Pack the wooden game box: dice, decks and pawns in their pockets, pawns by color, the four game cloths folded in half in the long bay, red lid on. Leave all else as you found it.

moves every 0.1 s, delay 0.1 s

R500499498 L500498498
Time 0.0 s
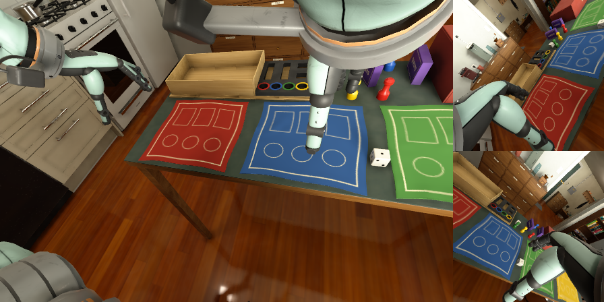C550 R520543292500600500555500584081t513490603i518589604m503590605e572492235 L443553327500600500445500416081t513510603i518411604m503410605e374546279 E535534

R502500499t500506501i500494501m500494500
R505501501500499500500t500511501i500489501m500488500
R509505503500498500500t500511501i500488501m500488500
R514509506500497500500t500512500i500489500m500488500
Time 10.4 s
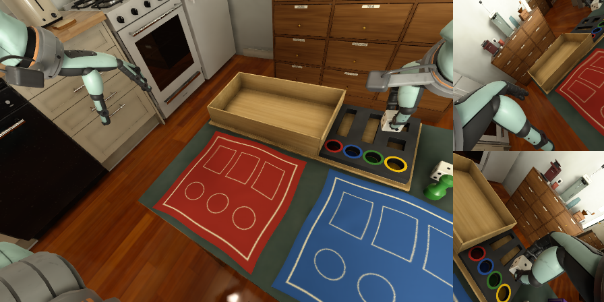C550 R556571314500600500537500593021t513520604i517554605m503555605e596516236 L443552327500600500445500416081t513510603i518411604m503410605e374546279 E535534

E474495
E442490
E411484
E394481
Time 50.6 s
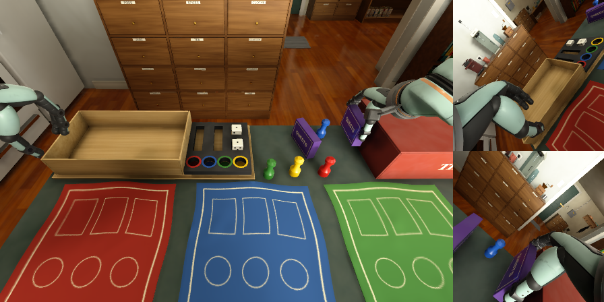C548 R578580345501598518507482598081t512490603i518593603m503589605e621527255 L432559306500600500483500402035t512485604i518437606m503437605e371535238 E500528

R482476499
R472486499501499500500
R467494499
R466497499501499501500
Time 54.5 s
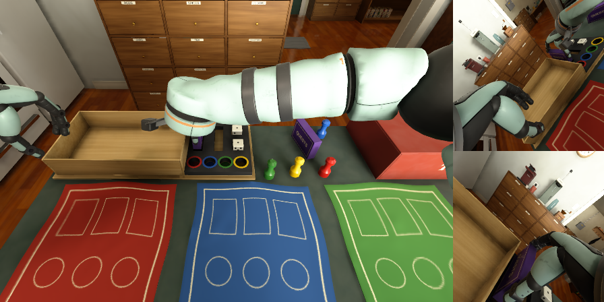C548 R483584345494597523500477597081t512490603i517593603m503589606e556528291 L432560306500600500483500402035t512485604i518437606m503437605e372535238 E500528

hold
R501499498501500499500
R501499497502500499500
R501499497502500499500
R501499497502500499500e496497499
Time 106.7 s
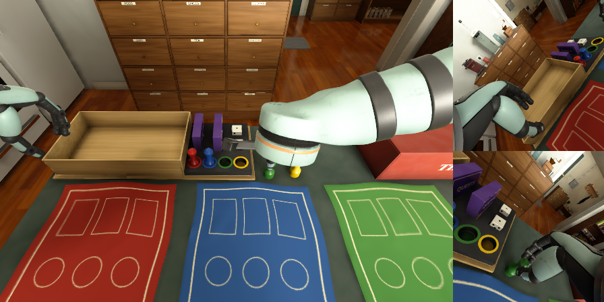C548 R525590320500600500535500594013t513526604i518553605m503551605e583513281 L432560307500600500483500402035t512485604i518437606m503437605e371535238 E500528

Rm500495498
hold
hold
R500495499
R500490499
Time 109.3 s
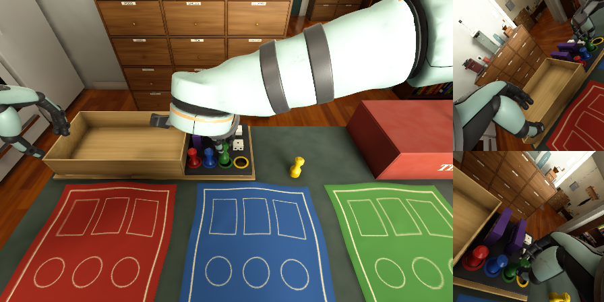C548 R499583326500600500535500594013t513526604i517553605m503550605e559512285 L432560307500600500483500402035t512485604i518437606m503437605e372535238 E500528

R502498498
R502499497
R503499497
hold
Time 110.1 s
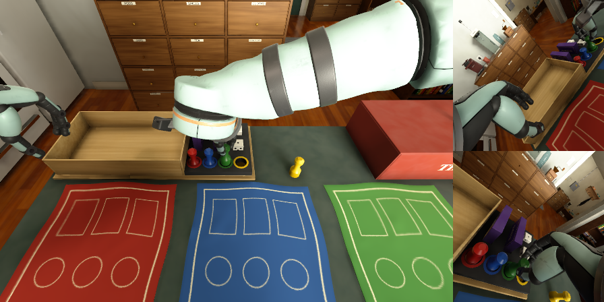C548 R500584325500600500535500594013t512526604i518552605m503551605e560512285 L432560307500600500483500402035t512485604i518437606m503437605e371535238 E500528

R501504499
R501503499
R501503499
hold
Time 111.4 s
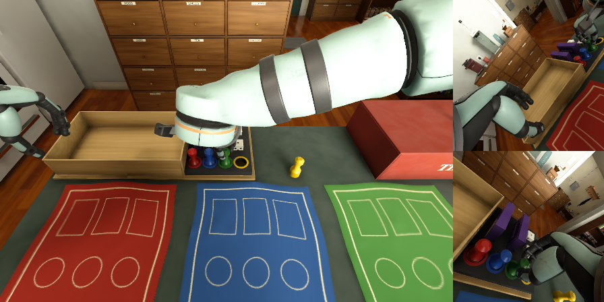C548 R500587325500600500535500594016t512524604i518553605m503552606e559514286 L432560307500600500483500402035t512485604i518437606m503437605e371535238 E500528

Rt500497500i500503500m500504500
Rt500498500m500505500
Ri500502500
hold
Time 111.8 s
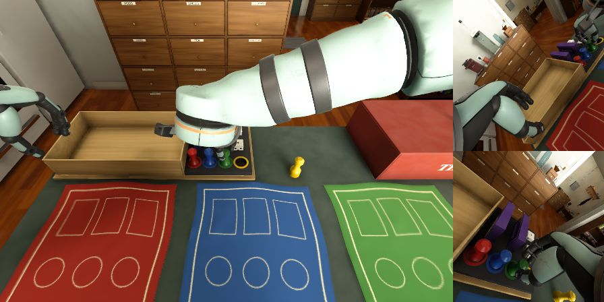C548 R500587325500600500535500594022t512521604i518556605m503556605e559514286 L432560307500600500483500402035t512485604i518437606m503437605e371535238 E500528

hold
Ri500501500
Rt501499500
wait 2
R501495499
R501491499
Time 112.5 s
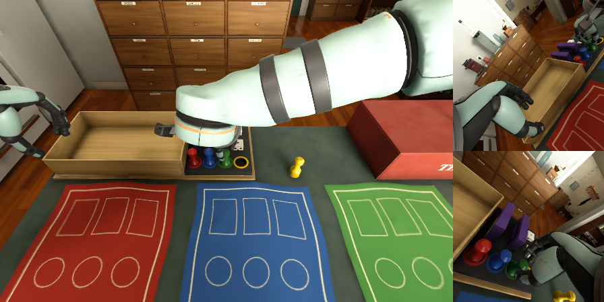C548 R500587325500600500535500594025t513520604i518558605m503558606e559514286 L432560307500600500483500402035t512485604i518437606m503437605e371535238 E500528

R501486499
R502481499t500497500i500503500m500503500
R504477499t500494500i500506500m500506500
R508477498500499500500
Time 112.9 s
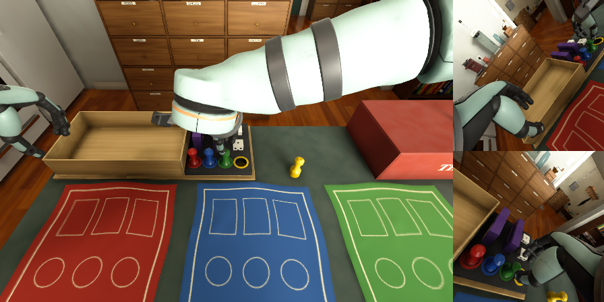C548 R501581325500600500535500594028t513519604i518559605m503559606e560511284 L432560307500600500483500402035t512485604i518437606m503437605e371535238 E500528

R517484497
R525494496
R528499497
R527501497
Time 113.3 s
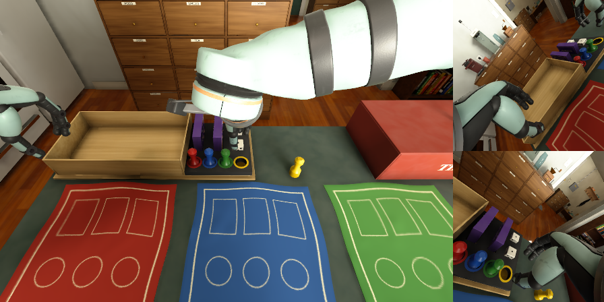C548 R509576325500600500534500594036t513515604i518564605m503564606e567507282 L432560307500600500483500402035t512485604i518437606m503437605e371535238 E500528

R527502497
R528502497
R528502496
R527501496
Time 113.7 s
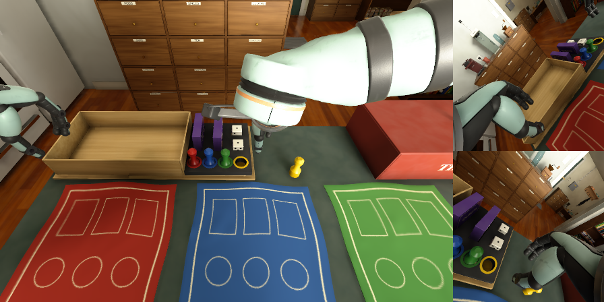C548 R520577324500600500534500594037t513515604i518564605m503564606e578507279 L432560307501600500483500402035t512485604i518437606m503437605e371535238 E500528

R528501497
R528502497
R527502497
R526503497
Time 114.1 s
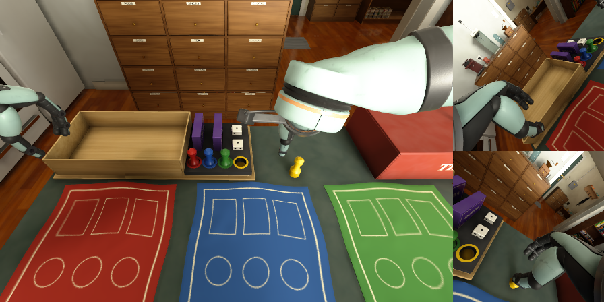C548 R532579323500600500534500594037t513515604i518564605m503564606e589507275 L432560307500600500483500402035t512485604i518437606m503437605e371535238 E500528

R523509497
R517515497
R509518498
R503518499
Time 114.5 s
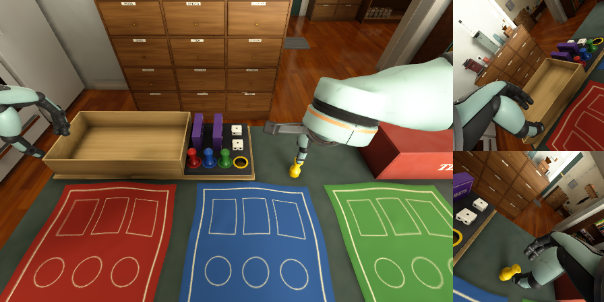C548 R540584322500600500534500594037t513515604i518564605m503564606e596510273 L432560307500600500483500402035t512485604i518437606m503437605e371535238 E500528

R501513499
R500507499
R500502499
R501500499
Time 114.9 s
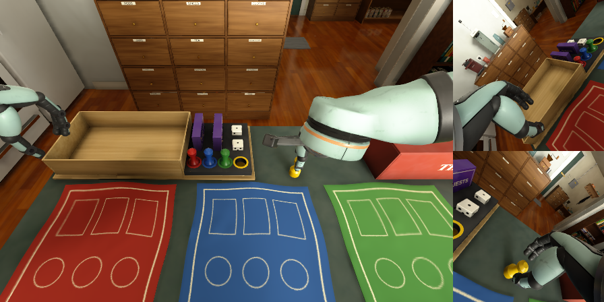C548 R541589322500600500534500594037t513515604i518564605m503564606e596513274 L432560307500600500483500402035t512485604i518437606m503437605e371535238 E500528

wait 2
Rt500503500i500498500m500497499
Rt500505500i500495500m500494499
Rm500495500
Rt500504500i500496500m500496500
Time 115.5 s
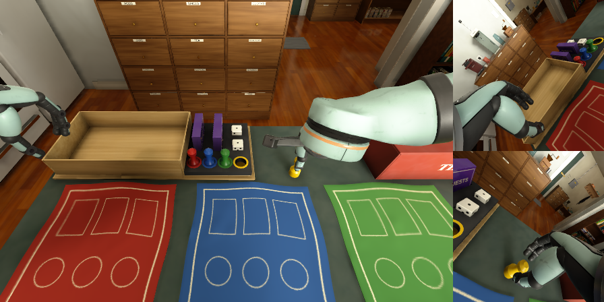C548 R541590322500600500534500594032t513517604i518562605m503561605e596513275 L432560307500600500483500402035t512485604i518437606m503437605e371535238 E500528

Rt500504500i500496500m500496500
Ri500496500m500495500
Rt500504500i500496500
Rt500504500i500496500m500495500
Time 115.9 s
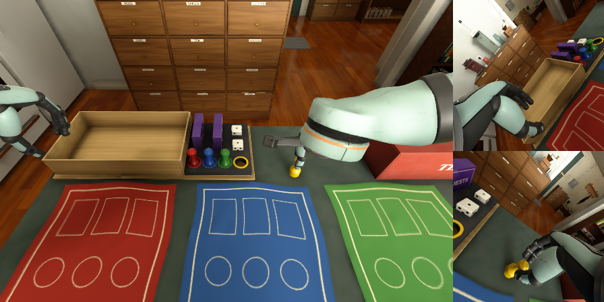C548 R541589322500600500534500594022t513521604i518557605m503556605e596513275 L432560307500600500483500402035t512485604i518437606m503437605e371535238 E500528

Rt500504500i500496500m500495500
Rt500504500i500495500m500495500
Rt500499500i500497500m501500500
Rt500504499m501499499
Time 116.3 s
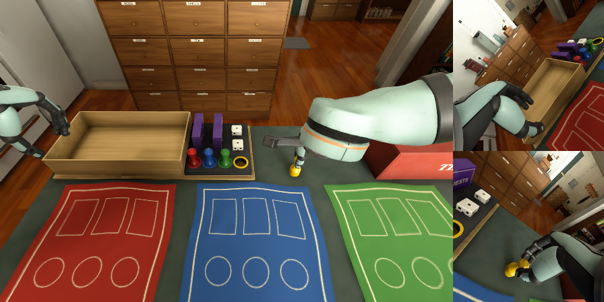C548 R541589322500600500534500594015t513524605i518553605m503551606e596513275 L432560307500600500483500402035t512485604i518437606m503437605e371535238 E500528

Rt500509498i499497499m500498499
Rt501511497i499496498m500497499
Rt501508498i499497498m500498499
Rt501508498i500495498m500496499
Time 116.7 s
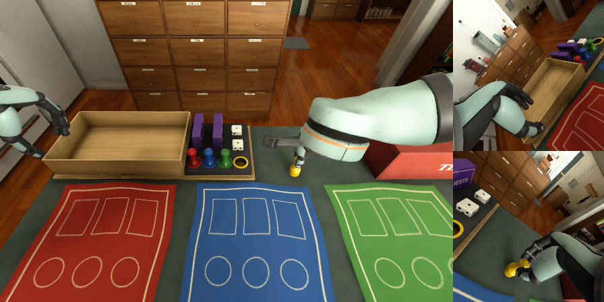C548 R541589322500600500534500594014t513525604i518552605m503551605e596513275 L432560307500600500483500402035t512485604i518437606m503437605e371535238 E500528

hold
Rt500507498i500494499
hold
R500498499
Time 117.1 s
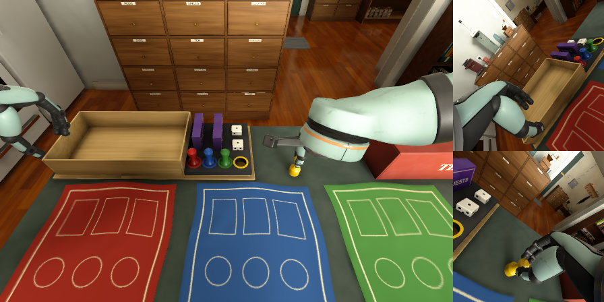C548 R541589322500600500534500594014t513525604i518552605m503551606e596513275 L432560307500600500483500402035t512485604i518437606m503437605e371535238 E500528

R500495499
R501491499
R501483499
R500476499
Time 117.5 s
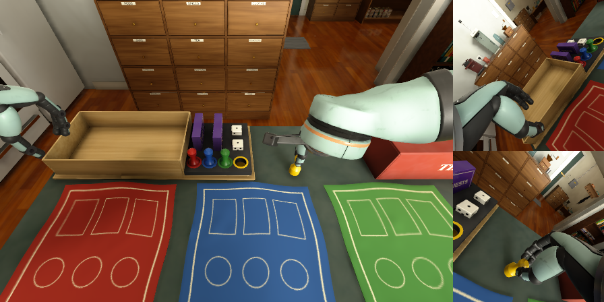C548 R541588322500600500534500594014t513525604i518552605m503550606e596512274 L432560307500600500483500402035t512485604i518437606m503437605e371535238 E500528

R500470499
R499467499
R490472500
R481479502
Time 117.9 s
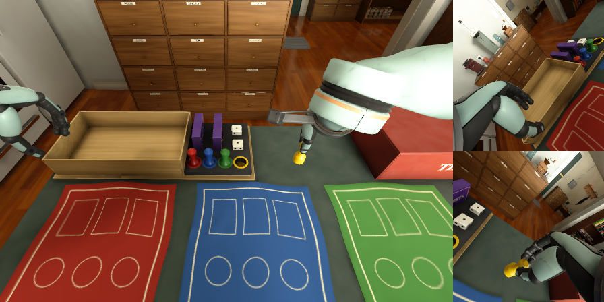C548 R540576322500600500534500594014t513525604i518552605m503550606e597507270 L432560307500600500483500402035t512485604i518437606m503437605e371535238 E500528

R473488503
R469495503
R467498503
R467499503t500510497
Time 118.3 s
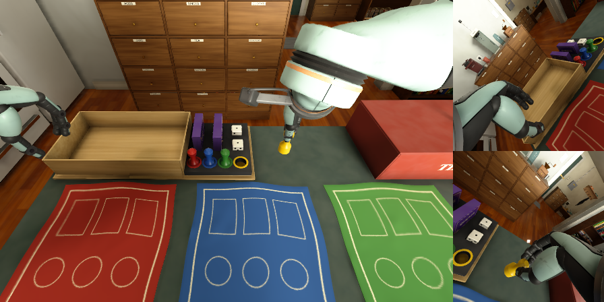C548 R529571323500600500534500594014t513525604i518552605m503550606e588504274 L432560307500600500483500402035t512485604i518437606m503437605e371535238 E500528

R468499502t500511497i499494498m501496498
R469500502i499493498
R474508502
R480516502
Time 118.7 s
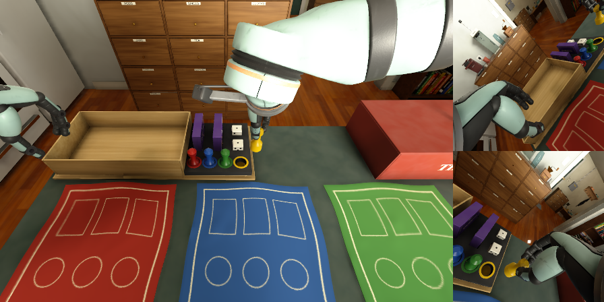C548 R515571325500600500534500594013t513525604i517552605m504550605e575504279 L432560307500600500483500402035t512485604i518437606m503437605e371535238 E500528

R489521501
R497522500
R501516498
R502509498
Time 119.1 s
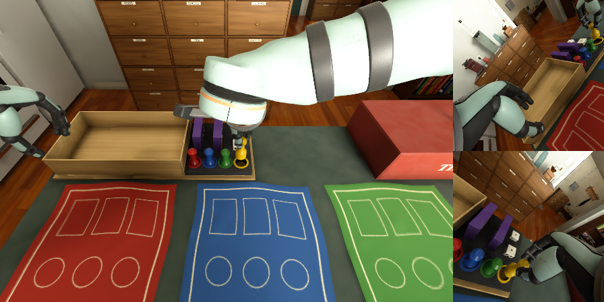C548 R509580326500600500534500594013t513525604i517552605m504551605e568509283 L432560307500600500483500402035t512485604i518437606m503437605e372535238 E500528

R501504499
hold
hold
hold
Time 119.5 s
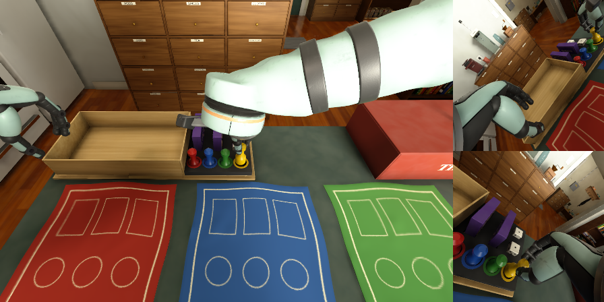C548 R509583326500600500534500594013t513525604i517552605m504551605e568510284 L432560307500600500483500402035t512485604i518437606m503437605e371535238 E500528

hold
R502498499
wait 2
R501499498
R501501498
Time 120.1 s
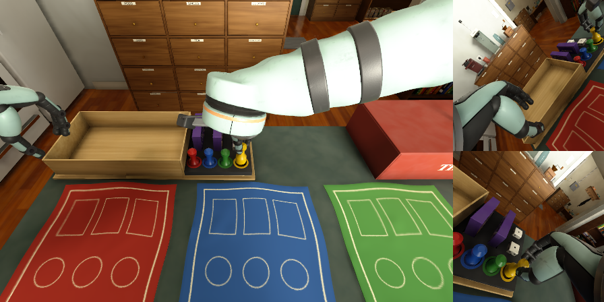C548 R509583326500600500534500594013t513525604i517552605m504551605e568510284 L432560307500600500483500402035t512485604i518437606m503437605e371535238 E500528

R502502499
R501503499
R501504499
R501504499
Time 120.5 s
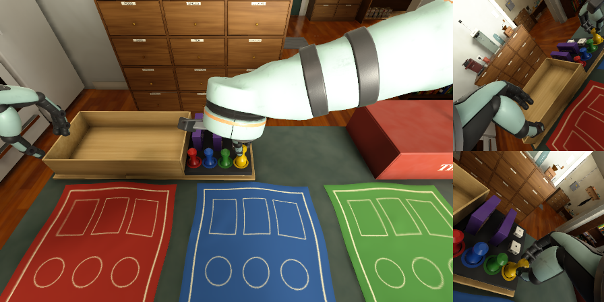C548 R509585326500600500534500594013t513525604i517552605m504550605e568511284 L432560307500600500483500402035t512485604i518437606m503437605e371535238 E500528

R501504499
R501503499
R501502499
hold
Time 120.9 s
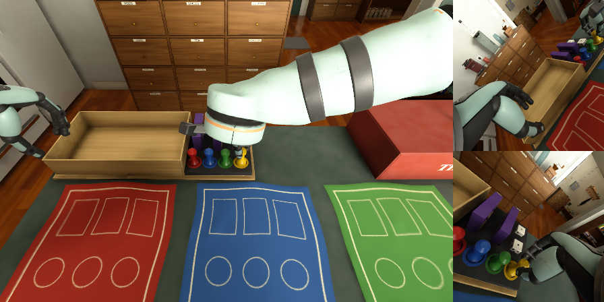C548 R509587326500600500534500594013t513525604i517552605m504550605e568512285 L432560307500600500483500402035t512485604i518437606m503437605e371535238 E500528

hold
hold
Rt500507499i500496499m500497499
Rt500501500i500499500m500499500
Rt500499500i500501500m500501500
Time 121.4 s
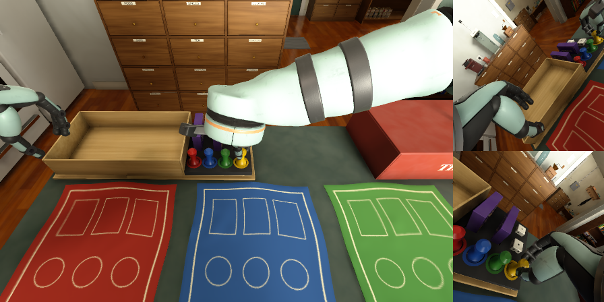C548 R509587326500600500534500594014t513525605i518552606m504551605e568513285 L432560307500600500483500402035t512485604i518437606m503437605e371535238 E500528

Rt500499500i500502500m500502500
Rt500498500i500502500m500502500
Rt500498500i500503500m500503500
Rt500496500i500504500m500504500
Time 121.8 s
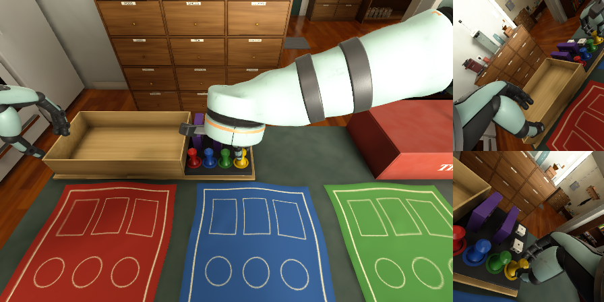C548 R509587326500600500534500594018t513523605i518554606m504553606e568513285 L432560307500600500483500402035t512485604i518437606m503437605e371535238 E500528

Rt500498500m500505500
hold
hold
hold
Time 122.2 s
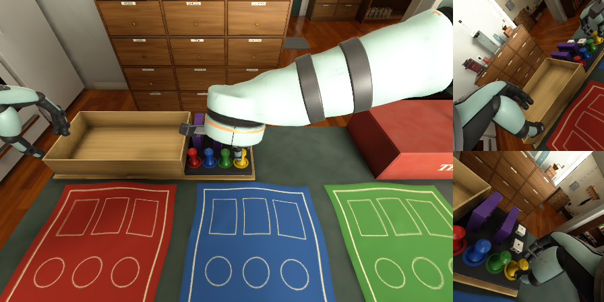C548 R509587326500600500534500594025t513520605i518558606m504558606e568513285 L432560307500600500483500402035t512485604i518437606m503437605e371535238 E500528

hold
R501495499
R501492499
R501486499
R501480499
R501478499
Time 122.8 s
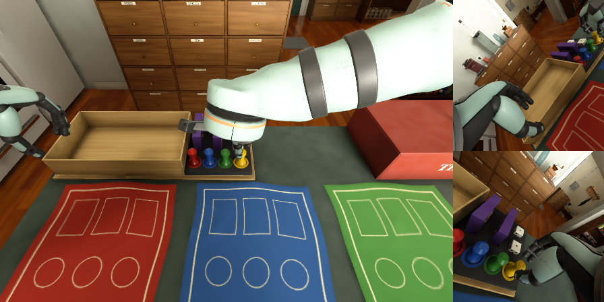C548 R509584326500600500534500594025t513520605i518558606m504558606e568511284 L432560307500600500483500402035t512485604i518437606m503437605e371535238 E500528

R501479499
R500484499
R501490499
R501494499
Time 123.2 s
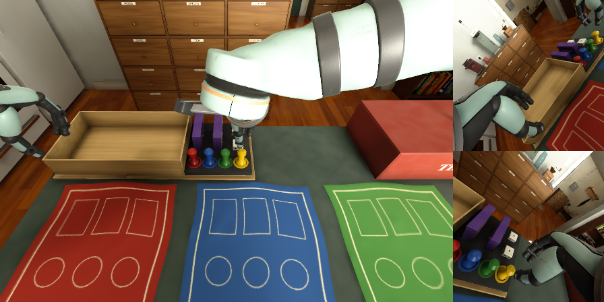C548 R509576326500600500534500594025t513520605i518558606m504558606e569507282 L432560307500600500483500402035t512485604i518437606m503437605e371535238 E500528

hold
hold
hold
B496498500
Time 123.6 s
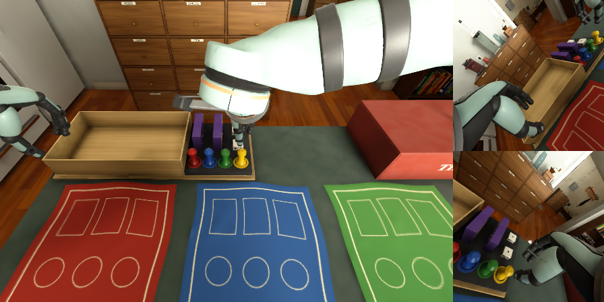C548 R509575326500600500534500594025t513520605i518558606m504558606e569506281 L432560307500600500483500402035t512485604i518437606m503437605e371535238 E500528

B486492499
R502498497 B472484498
B462478497
B458475497
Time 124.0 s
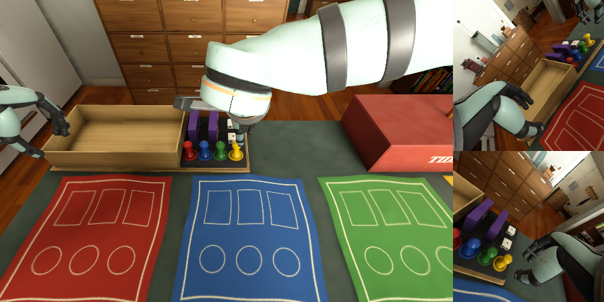C549 R510575324500600499534500594025t513520605i518558606m504558606e569505281 L432560305501600500482500402035t512485604i518437606m503437605e371534238 E500528

B462477498
B472484499
B486493499
hold
